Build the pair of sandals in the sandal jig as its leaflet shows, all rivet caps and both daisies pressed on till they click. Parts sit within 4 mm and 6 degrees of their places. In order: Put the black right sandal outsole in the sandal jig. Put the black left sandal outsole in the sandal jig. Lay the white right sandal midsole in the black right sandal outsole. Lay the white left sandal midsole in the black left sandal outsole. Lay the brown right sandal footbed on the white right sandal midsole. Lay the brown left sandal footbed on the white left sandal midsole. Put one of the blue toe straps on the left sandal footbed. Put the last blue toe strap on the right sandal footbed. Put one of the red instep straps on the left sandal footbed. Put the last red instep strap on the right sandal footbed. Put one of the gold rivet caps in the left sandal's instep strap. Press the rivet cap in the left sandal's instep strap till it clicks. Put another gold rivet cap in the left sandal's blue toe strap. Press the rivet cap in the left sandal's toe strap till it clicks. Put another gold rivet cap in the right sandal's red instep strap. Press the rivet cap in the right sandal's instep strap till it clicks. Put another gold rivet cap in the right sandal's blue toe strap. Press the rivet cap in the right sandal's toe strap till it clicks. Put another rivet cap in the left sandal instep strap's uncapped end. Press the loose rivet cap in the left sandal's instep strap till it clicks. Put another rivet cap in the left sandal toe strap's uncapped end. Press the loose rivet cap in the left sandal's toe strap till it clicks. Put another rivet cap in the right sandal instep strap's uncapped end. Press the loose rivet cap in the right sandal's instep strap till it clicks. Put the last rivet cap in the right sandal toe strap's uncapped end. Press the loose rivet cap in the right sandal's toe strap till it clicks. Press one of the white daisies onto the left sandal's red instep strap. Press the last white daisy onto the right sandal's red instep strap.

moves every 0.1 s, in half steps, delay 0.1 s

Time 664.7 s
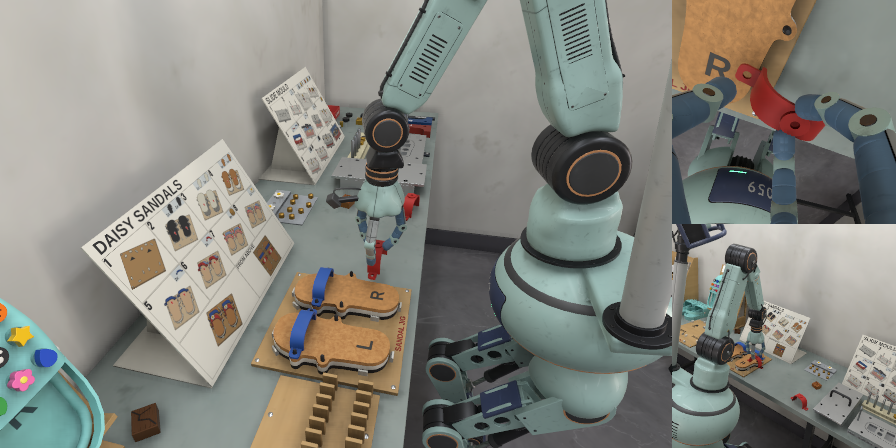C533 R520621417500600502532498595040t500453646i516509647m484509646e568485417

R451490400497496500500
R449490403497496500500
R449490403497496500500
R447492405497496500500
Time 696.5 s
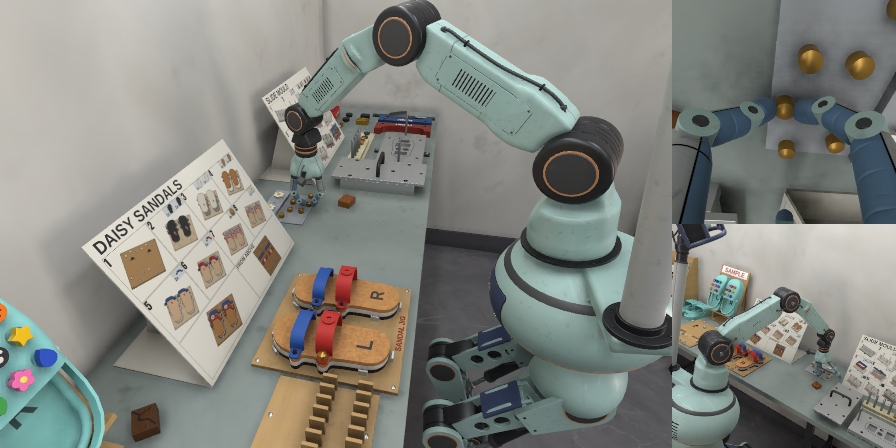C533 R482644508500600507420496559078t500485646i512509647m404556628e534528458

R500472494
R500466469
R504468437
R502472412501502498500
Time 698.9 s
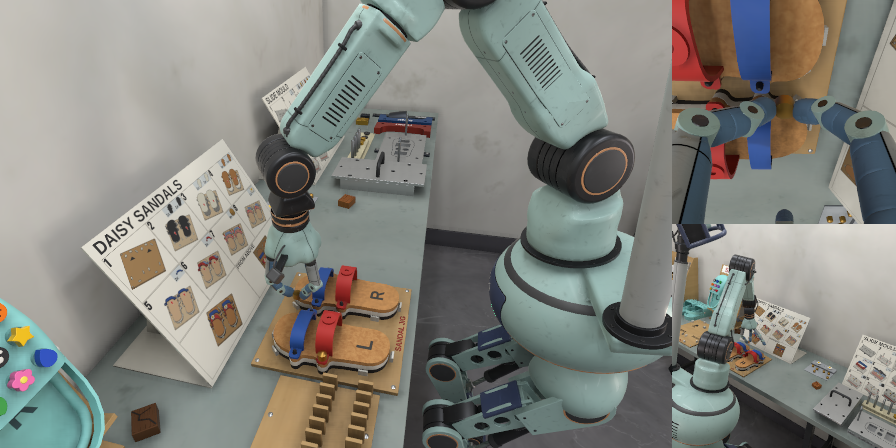C533 R483625390501600508427496568078t500485646i512509647m404556628e542501403

R502516409500502500500
R501530440
R501538472
R501526490497500500500
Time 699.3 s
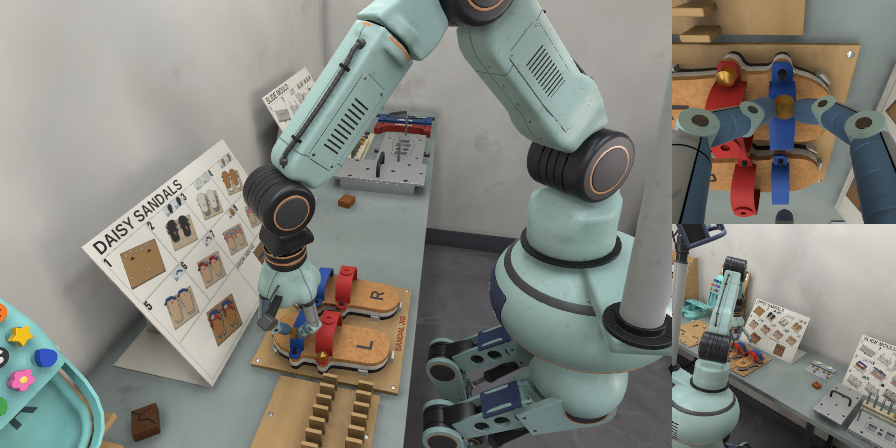C533 R483628371502600508428496569078t500485646i512509647m404556628e539506394

hold
hold
hold
R497506500499500502500
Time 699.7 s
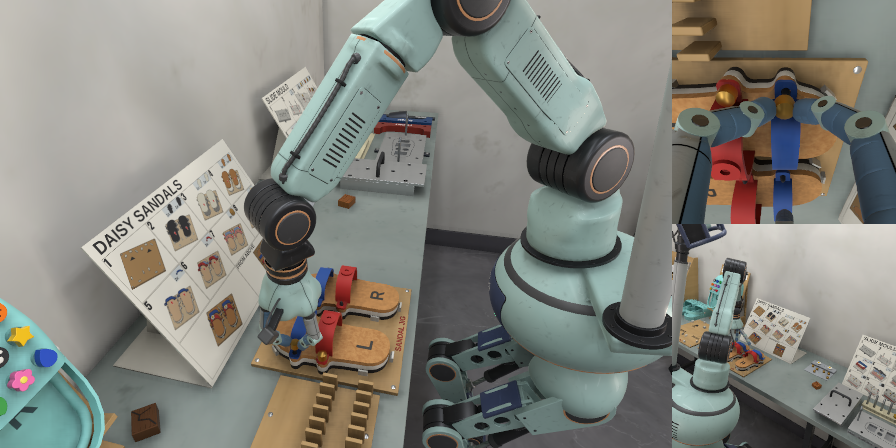C533 R484631370502600507428496569078t500485646i512509646m404556628e538508393

R497512500
R500514500
R500512500
hold
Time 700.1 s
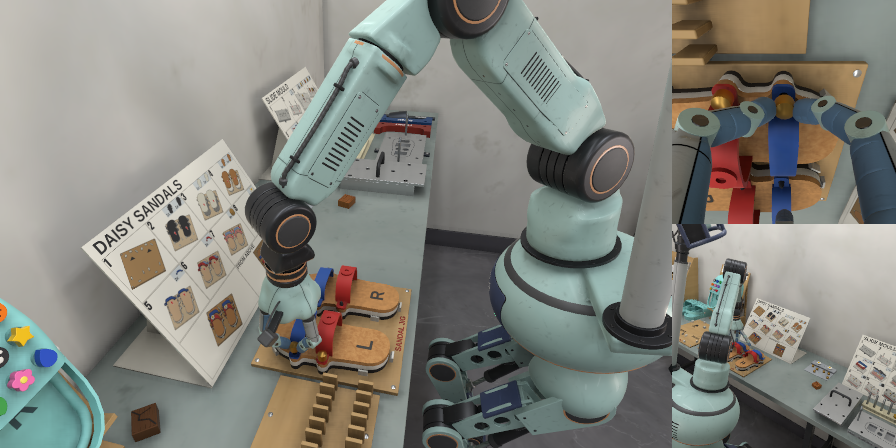C533 R483633370501600507428496569078t500485646i512509646m404556628e537508393

R500502500
hold
hold
Rt500485499i509505499
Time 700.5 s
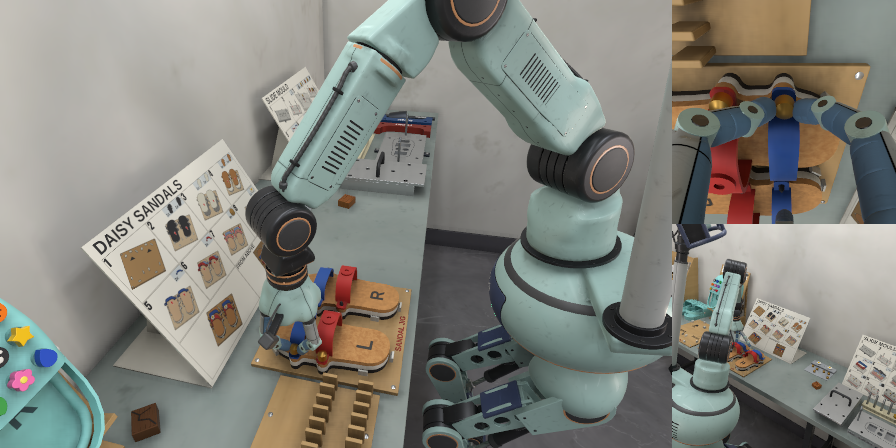C533 R483634370501600507428496569078t500485646i512509646m404556628e536509392

Rt500489497i508505499
R500500500500502500500t500490496i508505499
Rt500496500i507504500
Rt500500503i503501501
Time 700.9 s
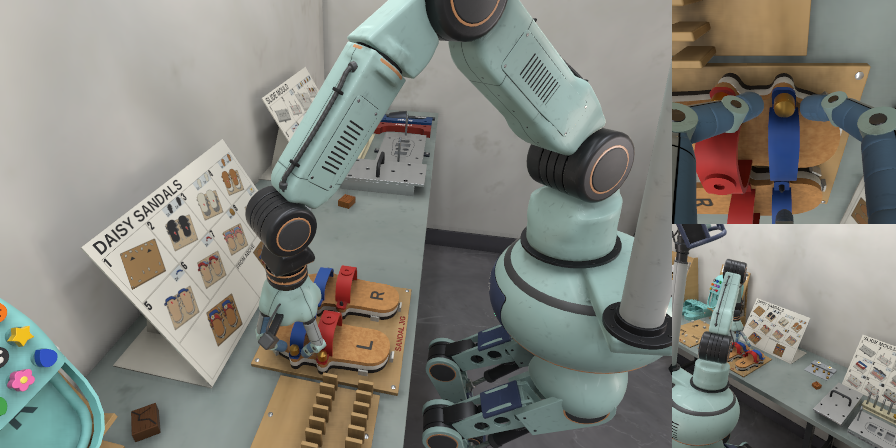C533 R483634370501600507428496570091t500474644i519513645m404556628e536509392

Rt500502503i501499501
hold
hold
hold
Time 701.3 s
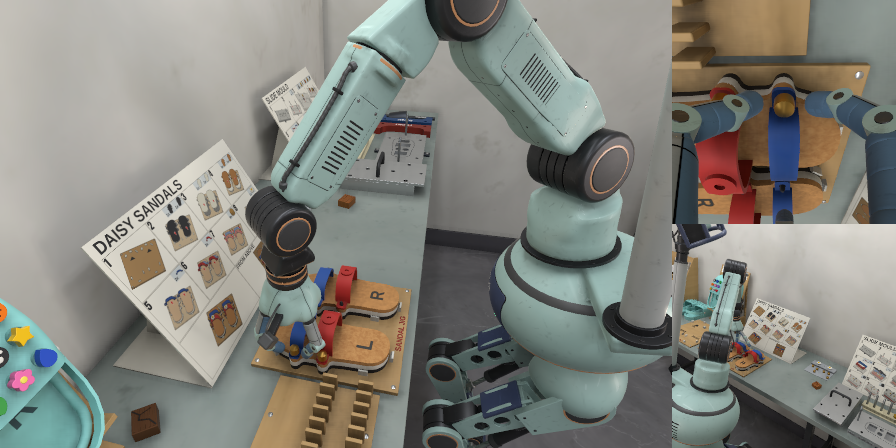C533 R483634370501600507429496570092t500475646i522513646m404556628e536509392

hold
R496484502
R492472503
R481480510
R471496512
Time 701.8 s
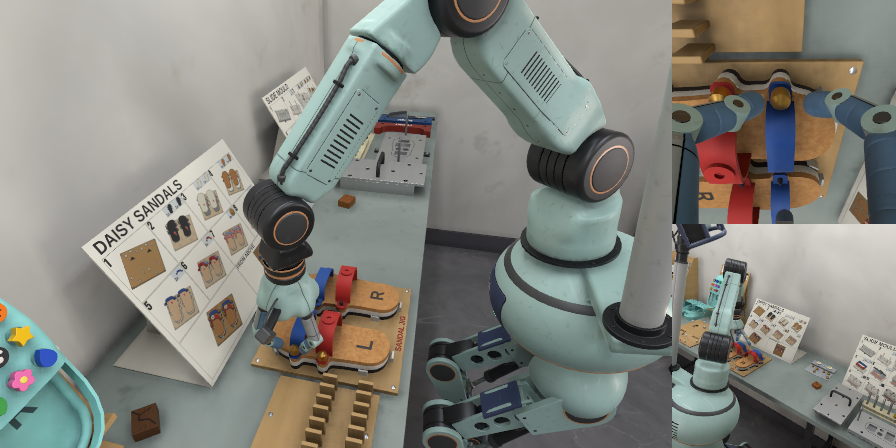C533 R482631370501600507429496570092t500475646i521513646m404556628e537508393

R479508509
R492512503
R501512498
R504512498t500500501
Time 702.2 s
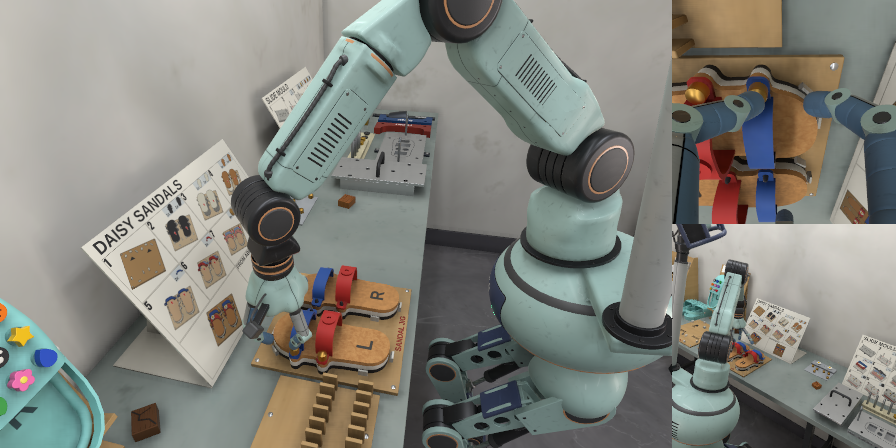C533 R478632372502600507429496570091t500475646i521513646m404556628e535510394

R504516498t500500502
R501518498
R500516500t500499503
Rt500496504
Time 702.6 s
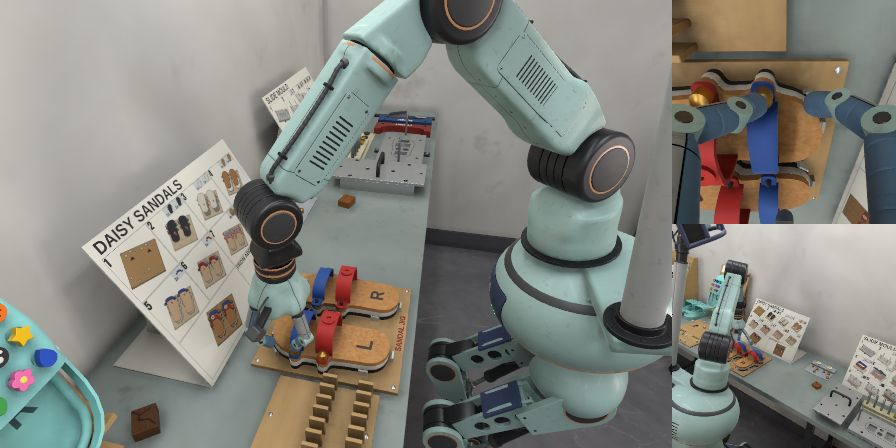C533 R479633371502600506428497570090t500478646i521513646m404556628e535510393

R499516502t500494504
Rt500491504
R499514502t500489503
R500496503t500487502
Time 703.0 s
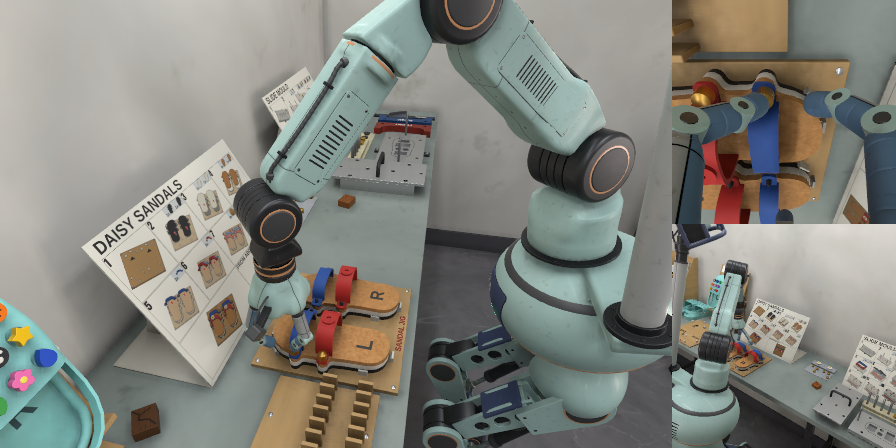C533 R479632371502600506428498570089t500478647i521513646m404556628e535510393

R502474510503498503500t500488500
R507456541502494501500t500498498
R516458577500490500500t500506498
R517476599500488500500t500509499
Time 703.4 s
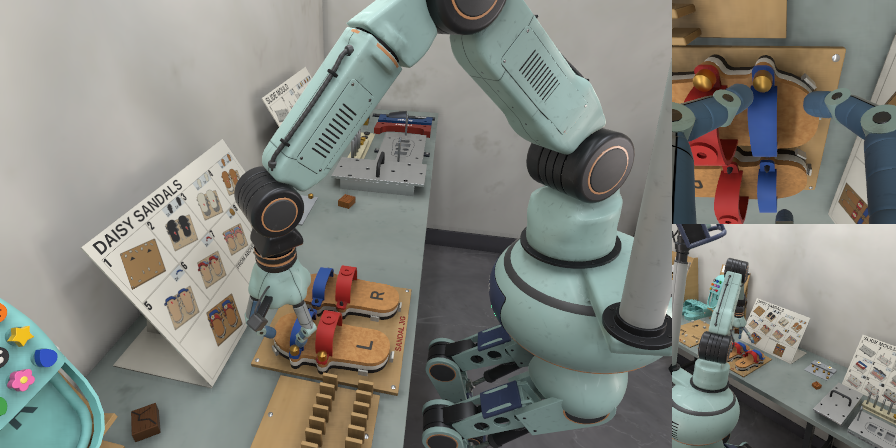C533 R480628375501600507427496568098t500466648i521513646m404556628e538506396

R519494604502488501500
R518502602502488501500t500504500
R518504605501488498500
R515506605501488498500
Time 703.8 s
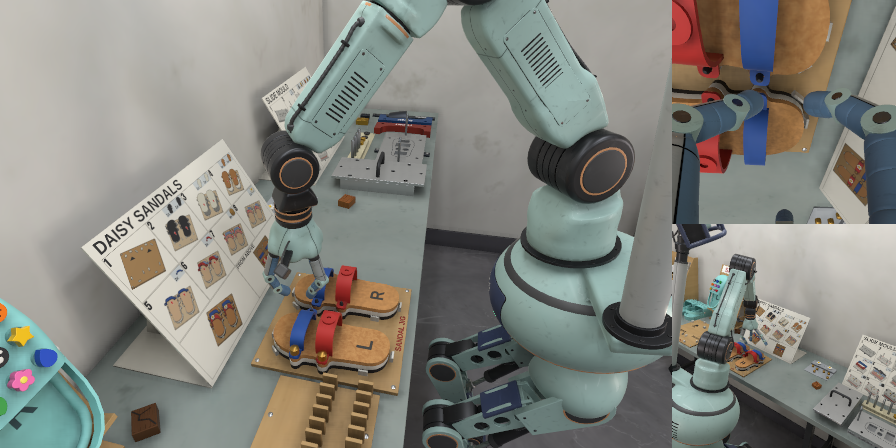C533 R484625397500600506421496561092t500474647i521513646m404556628e543500407

R511506607503486500500
R508504607503486500500
R504506609500486500500
R500506611500488500500
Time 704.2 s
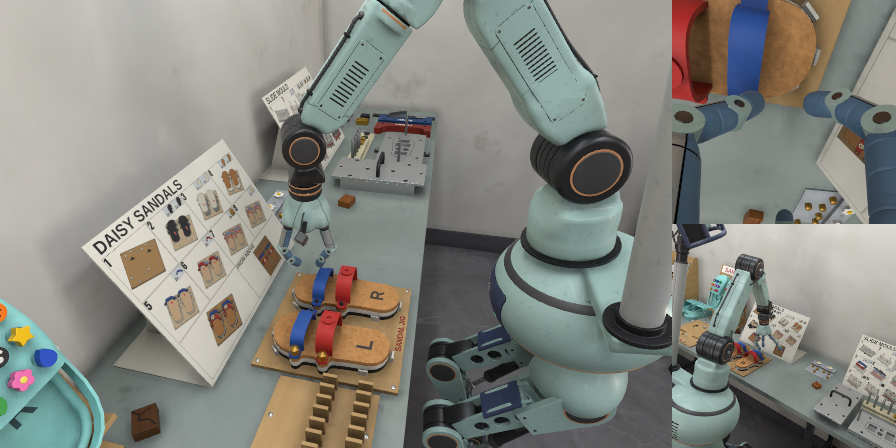C533 R487626421500600506415496553091t500475647i521513646m404556628e545498416

R495506610503488500500
R491504608503488500500
R487504607503488500500
R482506606503488500500
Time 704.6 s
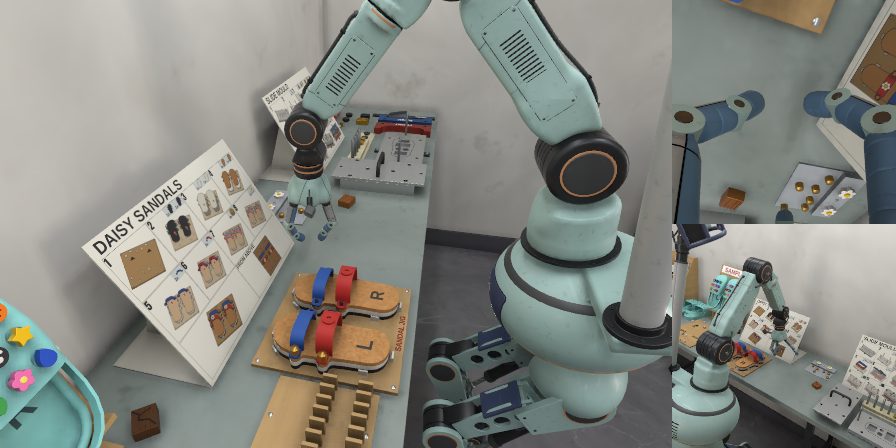C533 R487627445499600506410497544091t500475647i521513646m404556628e544500426

R478506605502488501500
R475504605502488501500
R477504604503488500500
R475506605503488500500
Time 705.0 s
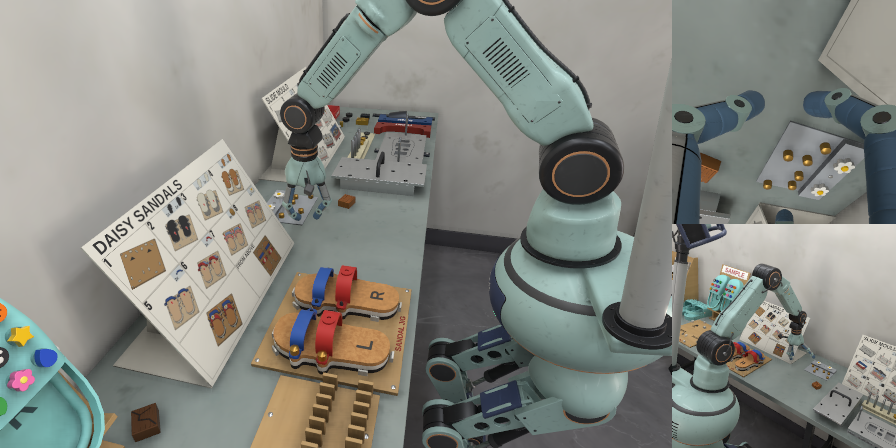C533 R483628468498600506407496536091t500475647i521513646m404556628e541506436

R474510604502488501500
R476518595502490501500
R479528585503490500500
R485538558
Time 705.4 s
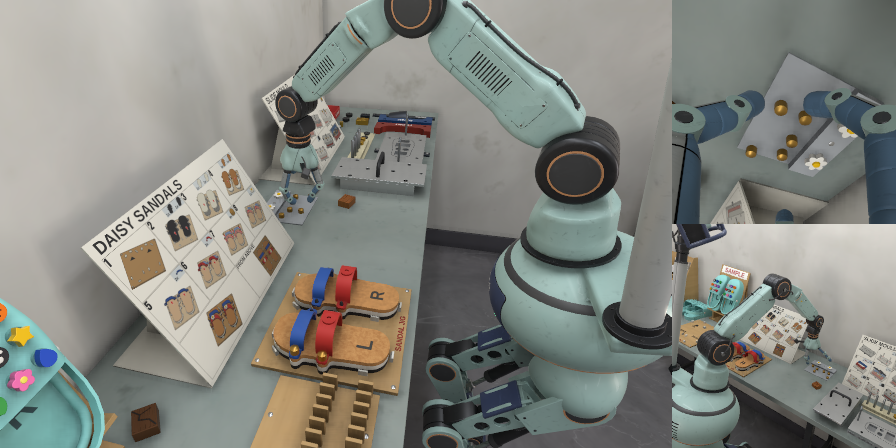C533 R478630491498600506404496527091t500475647i521513646m404556628e537516448

R492542528502498501500
R498528509
hold
hold
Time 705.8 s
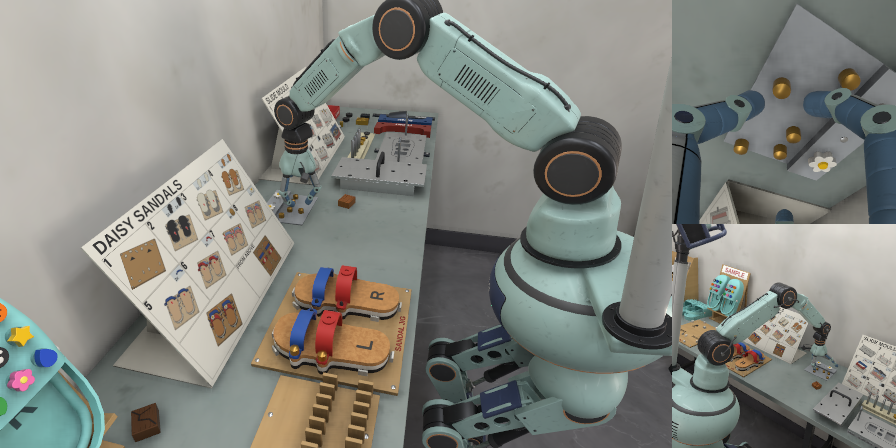C533 R476638499498600507403496524091t500475647i521513646m404556628e534524453

R500500500
R500502500
R502514501
R503528500
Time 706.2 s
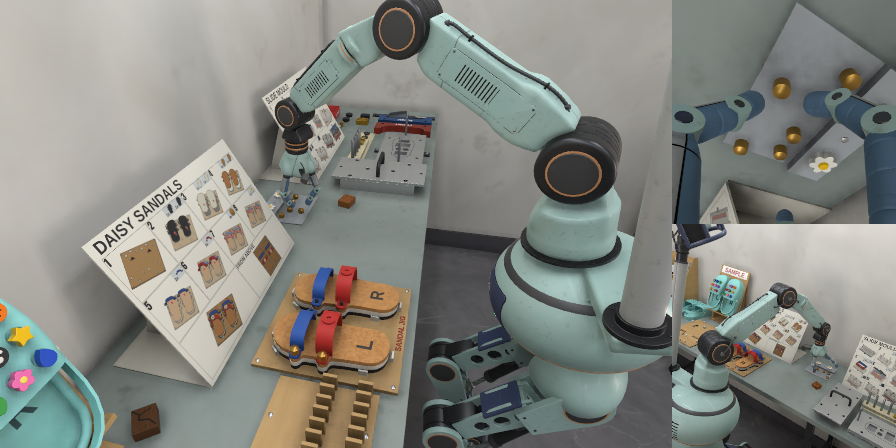C533 R476639499498600507403496524091t500475647i521513646m404556628e534524453

R502528501
R500520500
hold
hold
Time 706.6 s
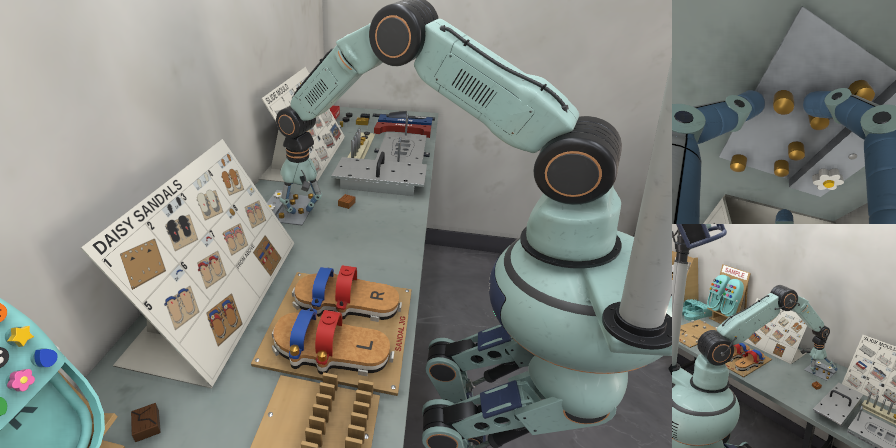C533 R476644499498600507403496524091t500475647i521513646m404556628e532527454

R500502500
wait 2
Rt500500499
Rt500510500i492495501
Rt500515499
R500500500
Ri492495499
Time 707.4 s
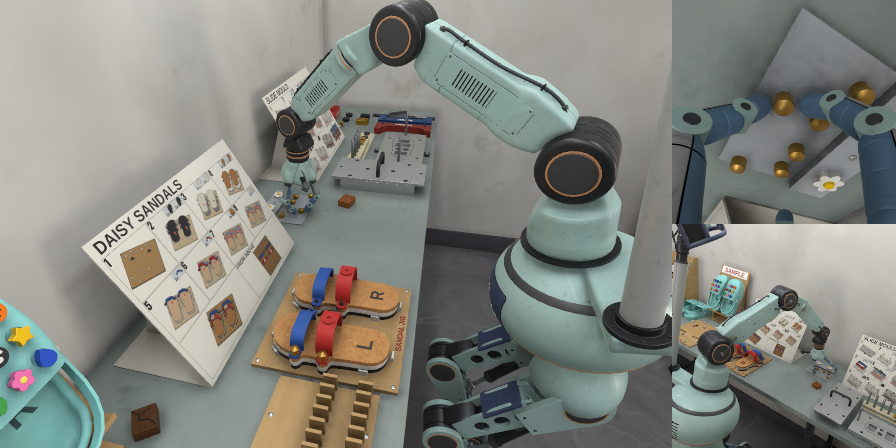C533 R476644499498600507403496524083t500483647i517510647m404556628e532528454

Rt500505499i490494498
Ri488492496
Ri488490494
Ri490489493
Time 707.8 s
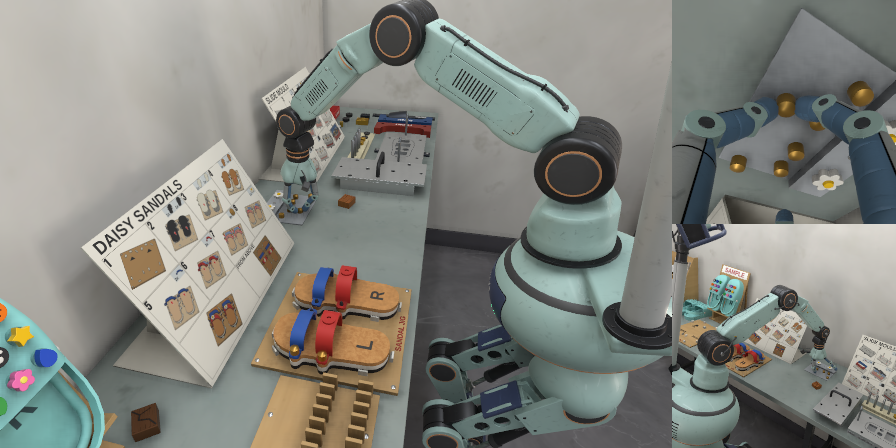C533 R476644499497600507403496524078t500486648i513510648m404556628e532527454

Ri494489494
Ri498489495
Ri501489496
hold
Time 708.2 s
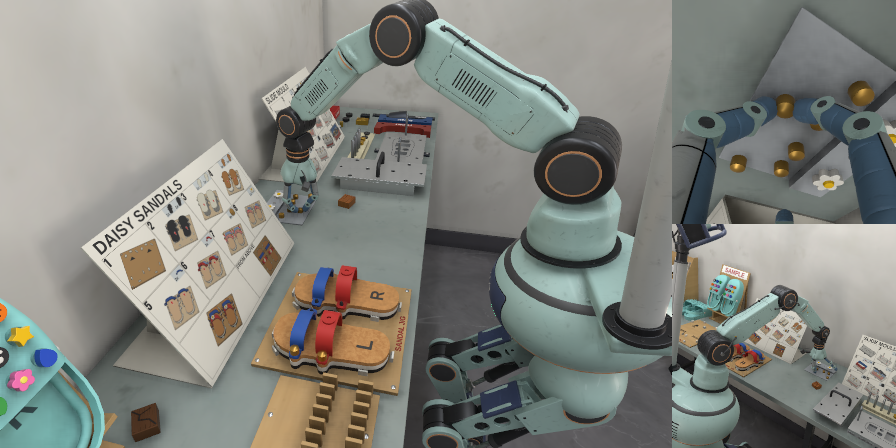C533 R476644499498600507403496524078t500486648i513509647m404556628e532527454

hold
R500488500
R501474496
R508464472500504500500
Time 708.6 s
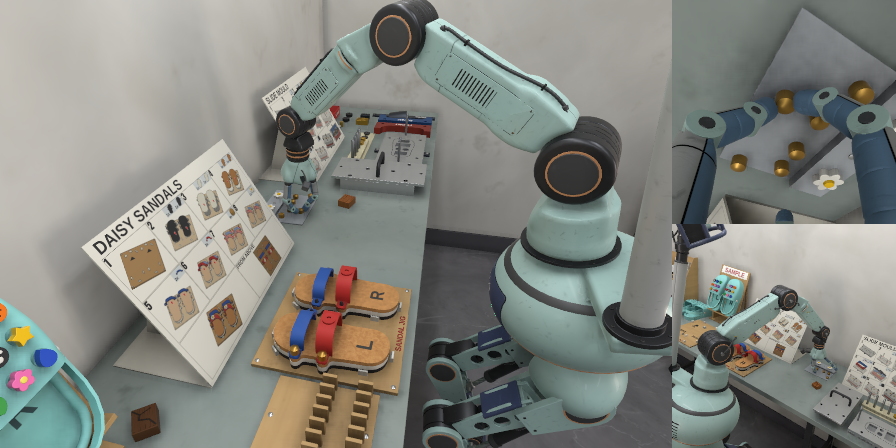C533 R476643499498600507403496524080t500486648i519505647m404556628e533527454

R516462445500508500500
R523468425500510500500
R526474409498512499500
R527478404498514499500
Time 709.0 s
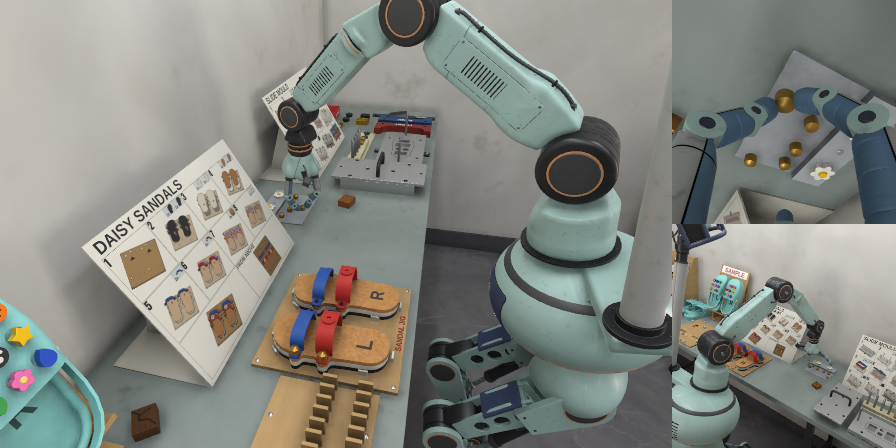C533 R479635489498600507404495529081t500486648i519505647m404556628e536517447

R529480401498516499500
R528480403498514499500
R528480403498514499500
R528482403498514499500
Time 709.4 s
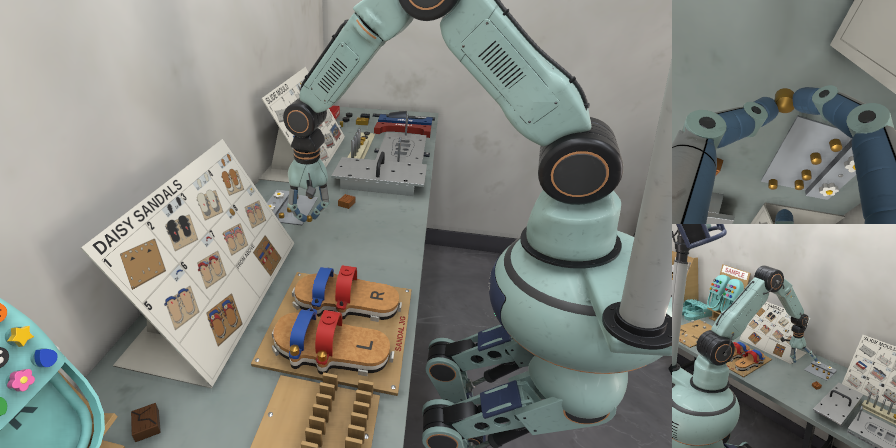C533 R485630467498600508408496540081t500486648i519505647m404556628e541506436

R529480401498514499500
R529480401497516500500
R528480403497516500500
R528482403498514499500
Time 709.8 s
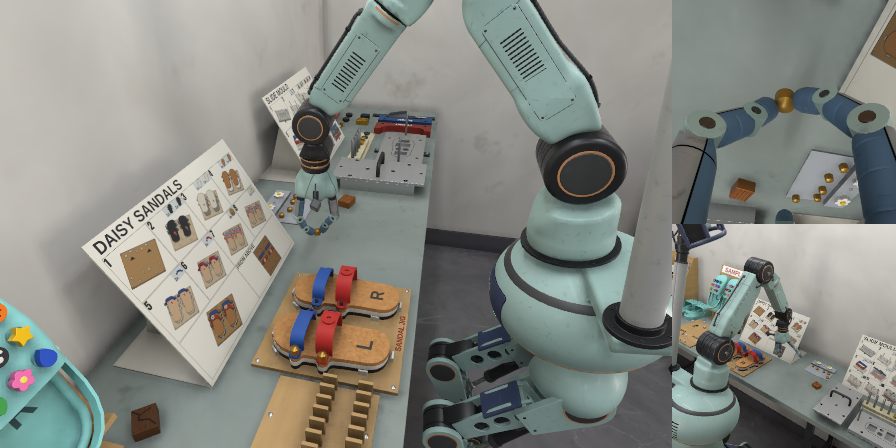C533 R491626445499600508413495550081t500486648i520505647m404556628e547498426

R528482400498514499500
R528480403498514499500
R528482403498514499500
R528488403498514499500
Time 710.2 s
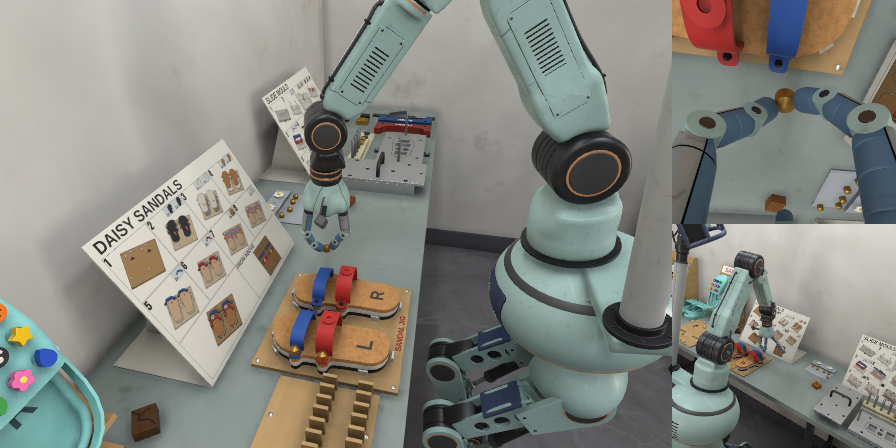C533 R497622424500600508419495559081t500486648i520505647m404556628e553493417

R527496404498514499500
R524516417497512500500
R519538432497510500500
R510548461498506499500
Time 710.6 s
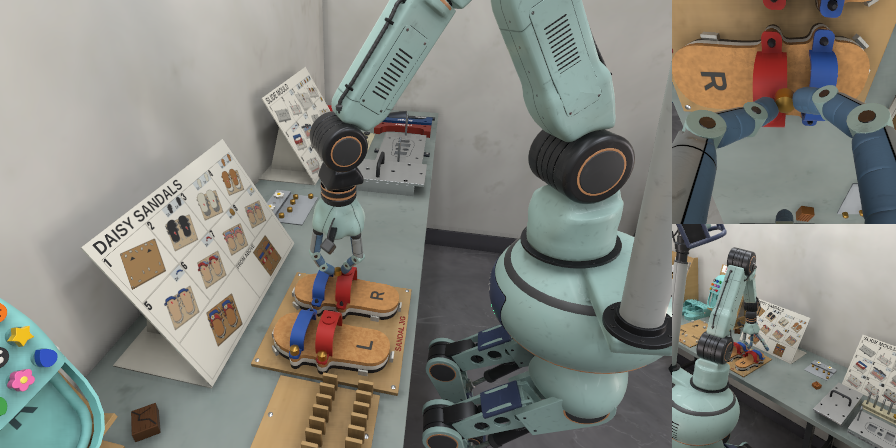C533 R503622403501600508426495567081t500486648i520505647m404556628e555491410

R503546484
R501530496
hold
hold
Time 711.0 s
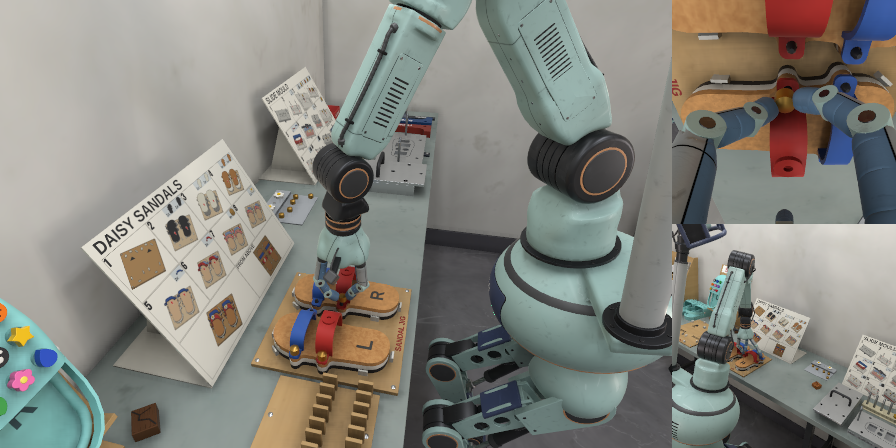C533 R504631398502600507428496569081t500486648i520505647m404556628e549495407

hold
R499506504
R496512507497502500500
R498514506
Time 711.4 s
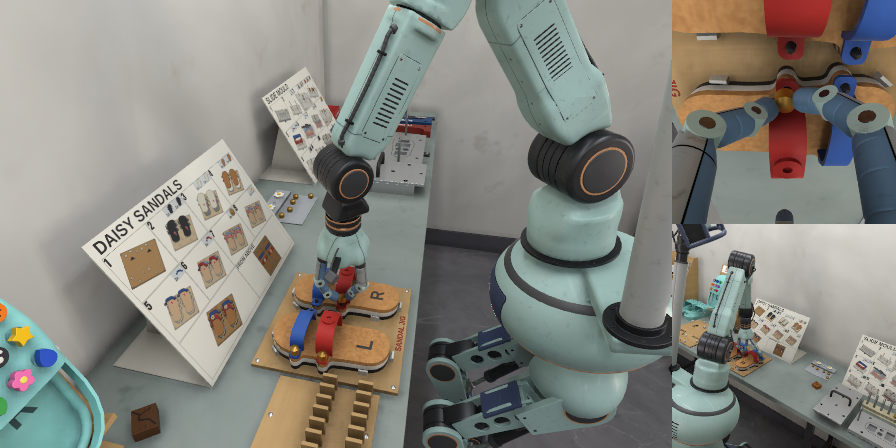C533 R504631398501600507428496569081t500486648i520505647m404556628e549496407

R499512502500500500500
R500508500
hold
hold
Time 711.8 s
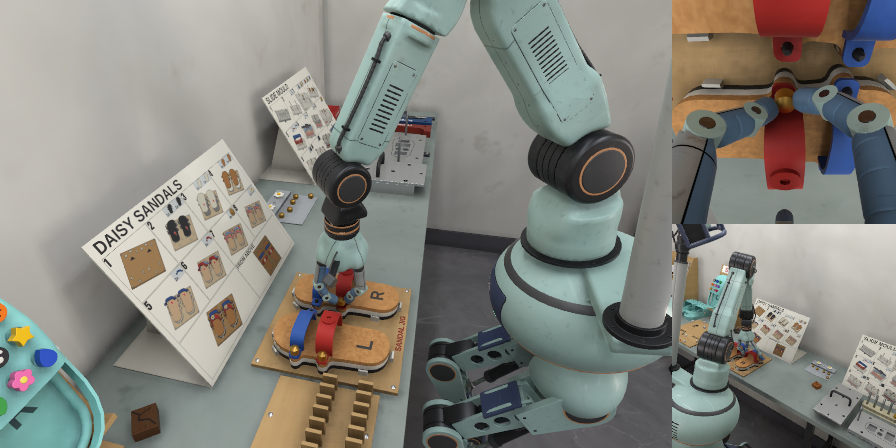C533 R504634399501600506428497570081t500486648i520505647m404556628e547497407

hold
Rt500488498i506503500
Rt500490497i509505500
Rt500490497i510506500
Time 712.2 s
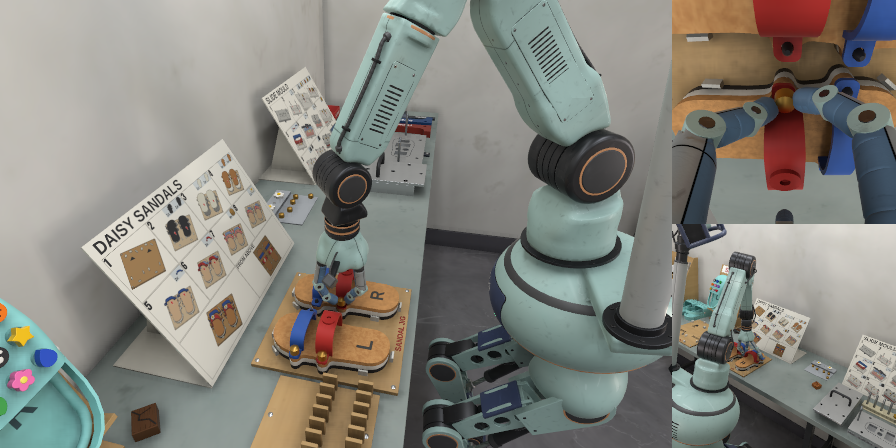C533 R504634399501600506428497570082t500485647i520505647m404556628e547497407

Rt500491500i504505500
Rt500496502i497503500
Rt500500502i494502500
hold
